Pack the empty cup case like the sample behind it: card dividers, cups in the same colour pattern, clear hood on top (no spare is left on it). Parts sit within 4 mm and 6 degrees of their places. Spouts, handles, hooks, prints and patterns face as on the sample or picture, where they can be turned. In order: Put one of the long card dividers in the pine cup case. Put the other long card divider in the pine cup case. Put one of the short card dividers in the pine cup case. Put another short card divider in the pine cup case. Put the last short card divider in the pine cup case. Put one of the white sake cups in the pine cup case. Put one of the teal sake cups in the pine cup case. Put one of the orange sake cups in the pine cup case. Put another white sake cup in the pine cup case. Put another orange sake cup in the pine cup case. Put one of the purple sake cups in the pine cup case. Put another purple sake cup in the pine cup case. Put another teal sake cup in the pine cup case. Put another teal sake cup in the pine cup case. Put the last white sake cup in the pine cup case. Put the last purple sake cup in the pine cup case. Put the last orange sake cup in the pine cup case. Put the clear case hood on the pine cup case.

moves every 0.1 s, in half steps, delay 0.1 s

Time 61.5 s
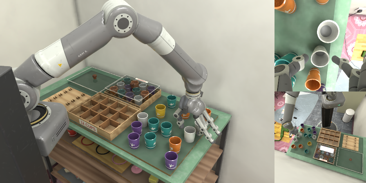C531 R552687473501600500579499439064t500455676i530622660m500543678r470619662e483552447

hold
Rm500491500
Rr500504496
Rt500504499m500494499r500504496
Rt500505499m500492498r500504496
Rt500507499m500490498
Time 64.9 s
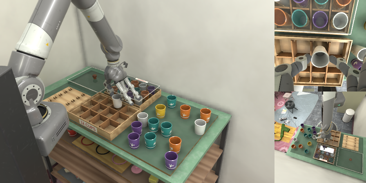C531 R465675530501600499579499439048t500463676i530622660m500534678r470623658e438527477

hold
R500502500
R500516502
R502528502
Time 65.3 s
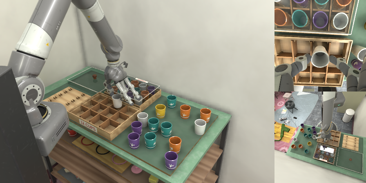C531 R465675531500600500579500439048t500463676i530622660m500534678r470623658e438528478

R502534502
R500532500
R500526500
R500518500
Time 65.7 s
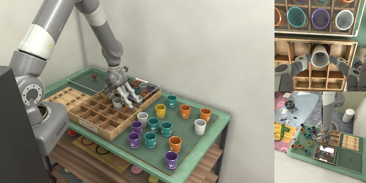C531 R465682531500600499579500439048t500463676i530622660m500534678r470623658e440531481

R500510500
R500506500
hold
hold
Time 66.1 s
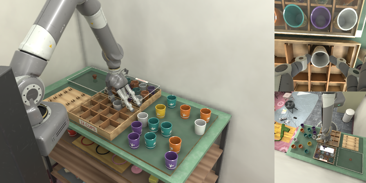C531 R465685531500600500579500439048t500463676i530622660m500534678r470624658e441533483

hold
Rt500501500i500503497m500499500
Rt500501500i500501499r500501499
Rt500499500i500501500m500501500r500501500
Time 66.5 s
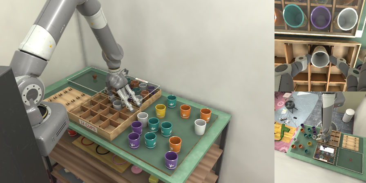C531 R465685531500600500579500439048t500463676i530622660m500535679r470624658e441533483

R500498500t500498500i500501499m500501500
R500488500t500497500m500503500r500501499
R502476498t500496500i500500501m500504500r500500501
R511468491500492500500t500493500i500502499m500507500r500501500
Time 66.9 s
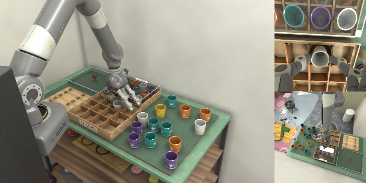C531 R465684531500600500579500439053t500461676i530622660m500537679r470623658e440532482

R524468480500478500500t500495500i500502498
R549480458500454500500m500503500r500501499
R577492436500434500500m500501499e563494441
R590500425500424500500e574500429
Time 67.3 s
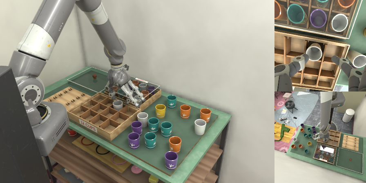C531 R471678526501600500589499455064t500456676i530623658m500543679r470624658e443528475

R592500421500420500500
R588500420500418500500
R588500422500418500500
R590504425500422500500
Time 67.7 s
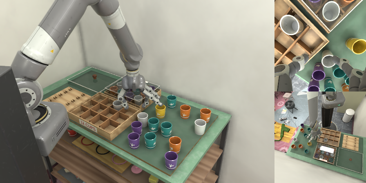C531 R494678506501600501597499523064t500455676i530624657m500543678r470625657e462530455

R586506428498424500500
R562510447498444500500
R536512469500468500500
R515508487500486500500
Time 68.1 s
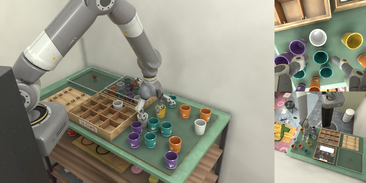C531 R509679493500600501577499564064t500455676i530624657m500543678r470625657e470533445

R504502496500496498500
hold
hold
R500514502
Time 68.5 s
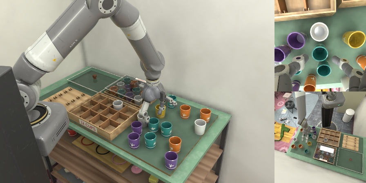C531 R511680492501600501572499569064t500455676i530624657m500543678r470625657e471534443

R500530502
R498532500e518522505
R498526500
R500514500500500500500
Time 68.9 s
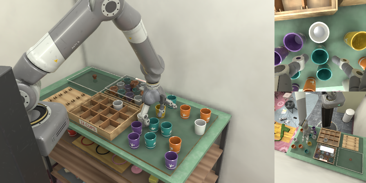C531 R511686492501600501573499569064t500455676i530624657m500543678r470625657e474538445

hold
R500500500
hold
Rt500508500i500502498m500491501r500502498
hold
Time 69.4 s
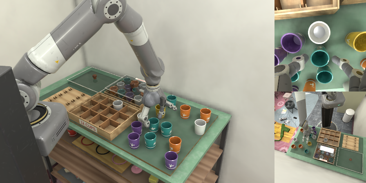C531 R511687492501600501573499569064t500455676i530624657m500543678r470625657e474538445

Rm500491500
hold
Rt500503499m500496499
Rt500504499m500493499
Rt500505498m500491498
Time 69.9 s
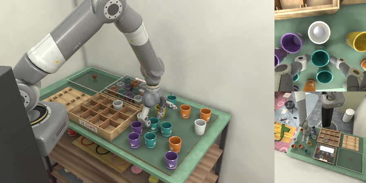C531 R511687492501600501573499569049t500462676i530626655m500535679r470627655e474538445

Rt500506498m500489497
Rt500507498m500488497
Rt500507499m500487497
hold
hold
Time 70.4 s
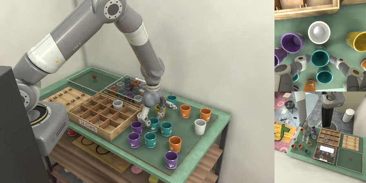C531 R511687492501600501573499569048t500462676i530626655m500533678r470627655e474539445

R500486500
R500470500
R498442500
R498420500
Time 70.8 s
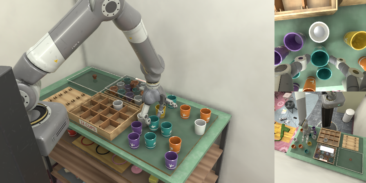C531 R511680492501600501572499569048t500462676i530626655m500533678r470627655e471534443

R494424504500506500500
R483442515500518502500
R457470537500544502500
R431492557500566500500
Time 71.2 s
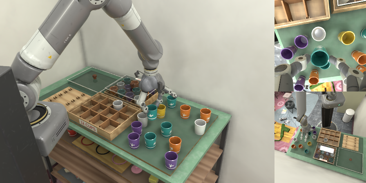C531 R506668496501600501583499555048t500462676i530626655m500533678r470627655e463526443

R419500566498576500500e457486559
R419498566498578500500
R421500564500580500500
R421500566502580500500
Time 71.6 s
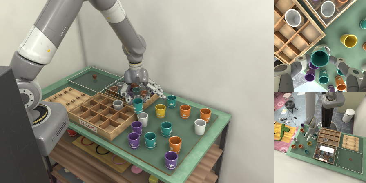C531 R489668510501600500600499498048t500462676i530626655m500533678r470627655e452523457

R417500566500580500500
R417498566500580500500
R417498568500582500500
R416500570500584500500e446504550
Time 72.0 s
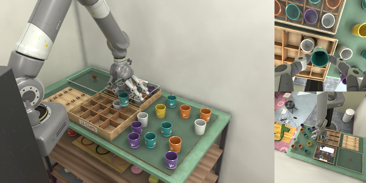C531 R470667525501600499579499439048t500462676i530626655m500533678r470627655e439523470

R416500570502584500500
R414500570502584500500
R412502570500584500500
R414516570500584500500
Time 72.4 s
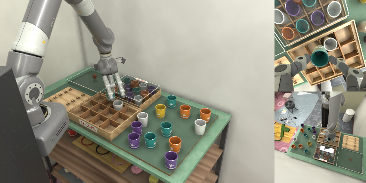C531 R451668541500600499525499403048t500462676i530626655m500533678r470627655e425525481

R419532566500580500500
R442532548500558500500
R468522526502532500500e464520527
R489510509502514500500
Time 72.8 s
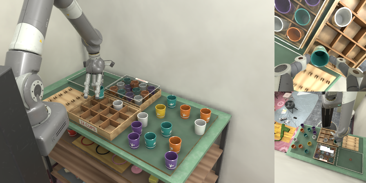C531 R438674552500600498482498402048t500462676i530626655m500533678r470627655e416530490

R498502502
hold
hold
R500500498500500500500
